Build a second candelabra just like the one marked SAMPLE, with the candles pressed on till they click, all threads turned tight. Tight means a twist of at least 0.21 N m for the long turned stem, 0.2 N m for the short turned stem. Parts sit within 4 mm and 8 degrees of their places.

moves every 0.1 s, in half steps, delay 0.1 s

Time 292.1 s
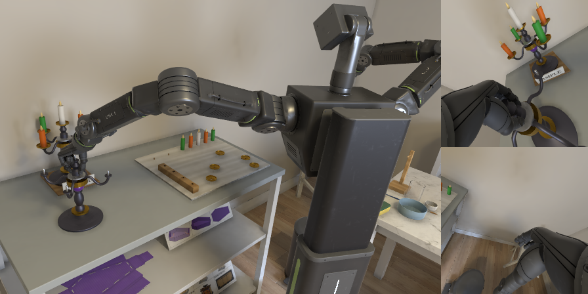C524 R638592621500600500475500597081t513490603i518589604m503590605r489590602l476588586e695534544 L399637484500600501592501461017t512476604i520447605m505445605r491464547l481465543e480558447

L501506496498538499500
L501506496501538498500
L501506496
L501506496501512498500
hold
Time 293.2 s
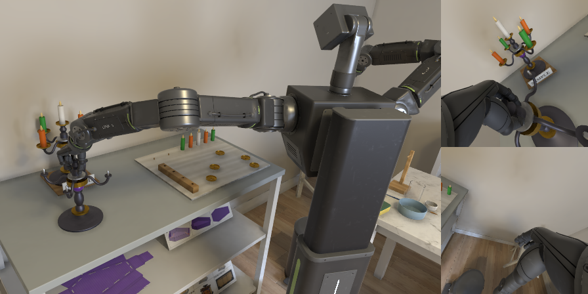C524 R638592621500600500475500597081t513490603i518589604m503590605r489590602l476588586e695534544 L399637484500600500582501442017t512476604i520447605m505445605r491464547l481465543e481569441

hold
hold
hold
hold
L501506498501522498500
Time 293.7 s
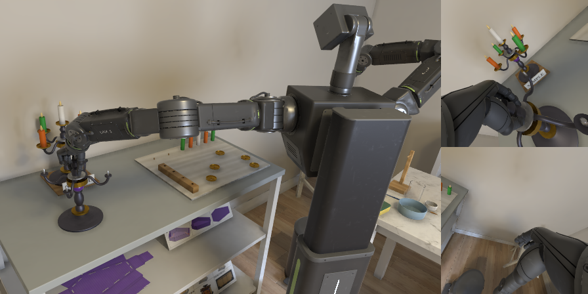C524 R638592621500600500475500597081t513490603i518589604m503590605r489590602l476588586e695534544 L399637484499600500573501432017t512475604i520447605m505445605r491464547l481465543e481572441

L501506498501538498500
L501506498501538498500
hold
hold
L502506499
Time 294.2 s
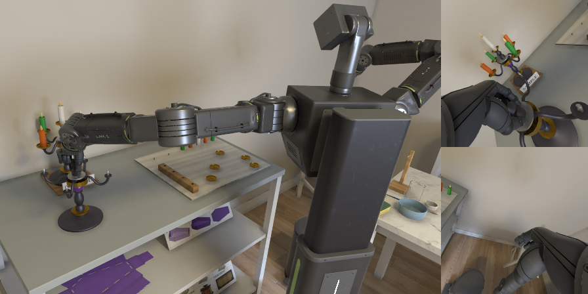C524 R638592621500600500475500597081t513490603i518589604m503590605r489590602l476588586e695534544 L399637484500600501561501421017t513476604i520447605m505445605r491464547l481465543e480577441

hold
hold
L502506499498522499500t497467484
L501506498498538499500
L501506498500538500500
hold
